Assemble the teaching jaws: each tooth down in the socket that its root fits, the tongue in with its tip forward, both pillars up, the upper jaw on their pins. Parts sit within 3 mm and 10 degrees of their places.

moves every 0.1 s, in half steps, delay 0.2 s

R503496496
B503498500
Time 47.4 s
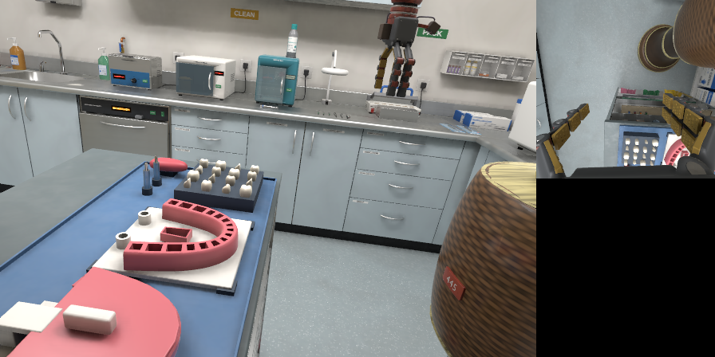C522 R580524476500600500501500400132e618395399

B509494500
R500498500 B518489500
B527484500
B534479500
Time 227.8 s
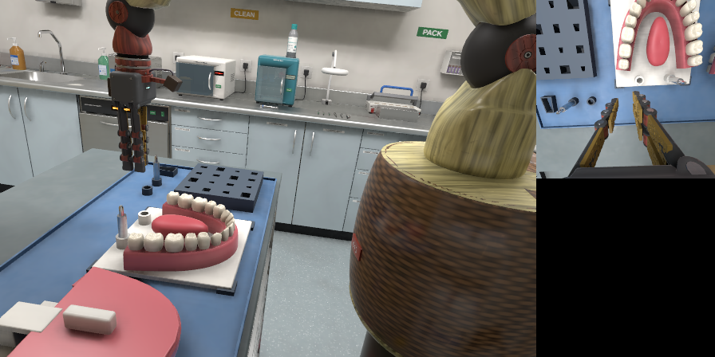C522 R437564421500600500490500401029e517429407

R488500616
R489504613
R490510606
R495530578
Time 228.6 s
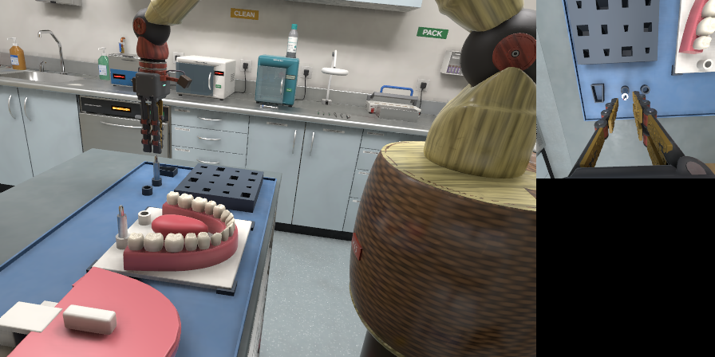C522 R432571460500600500490500401029e512442426

hold
hold
hold
R500498496
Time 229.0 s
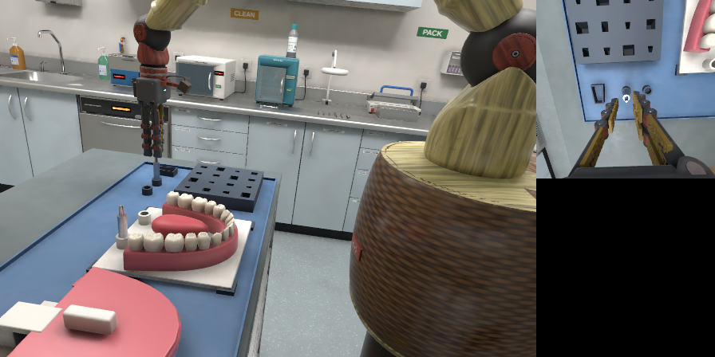C522 R433571460499600500490500401029e512442426

hold
R502496495
hold
hold
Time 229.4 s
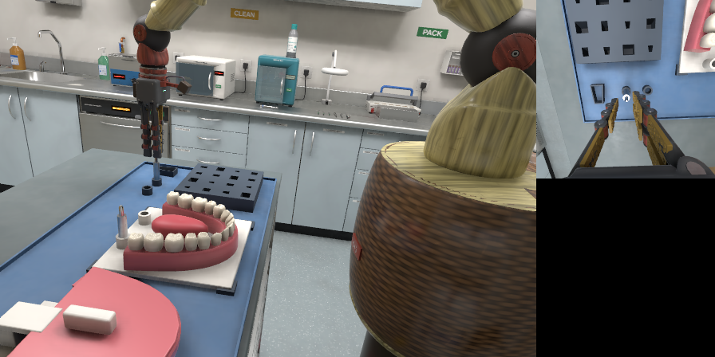C522 R432571460500600500490500401029e512442425

hold
R501510497
R503526496
R503540496
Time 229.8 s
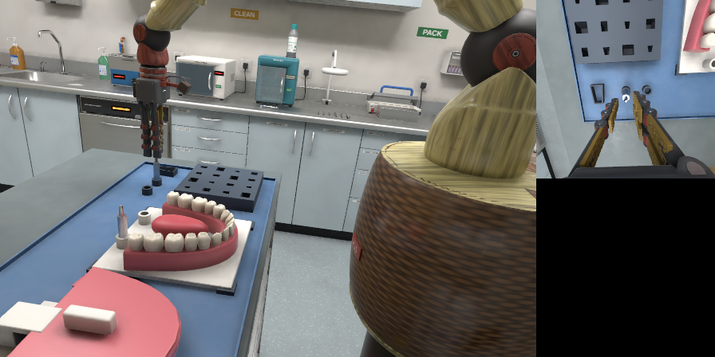C522 R432571460500600500490500401029e512442425

R501542497
R503536496
R503526496500500500472
R504516498
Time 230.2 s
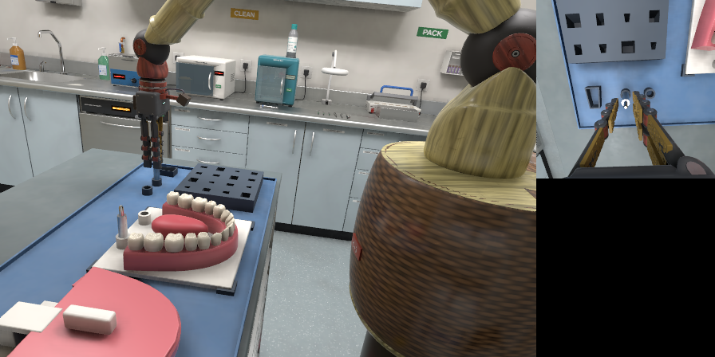C522 R432581460500600500490500401029e509448426

R504508498
R502500499
hold
hold
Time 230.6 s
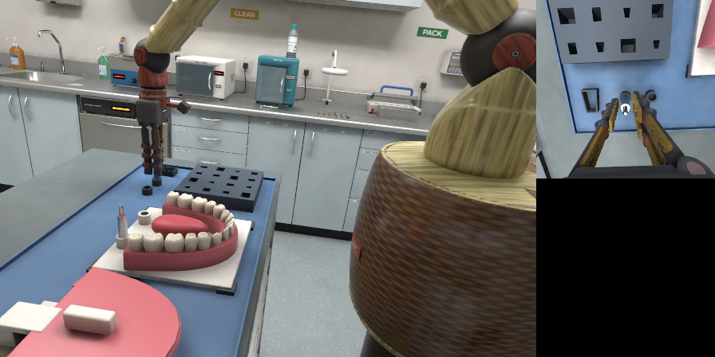C522 R432584460500600500490500401022e508449427

hold
hold
hold
hold
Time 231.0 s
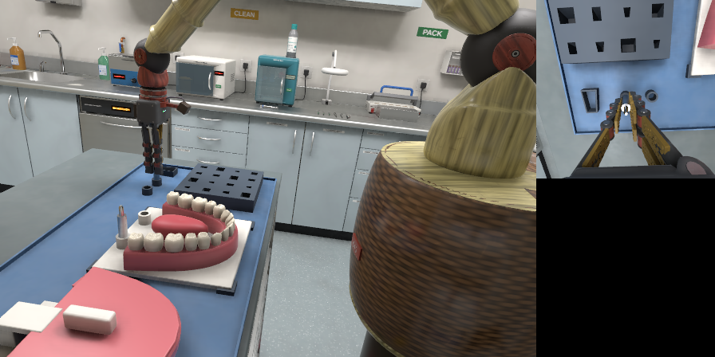C522 R432584460500600500490500401014e508449427

hold
R503494496
hold
hold
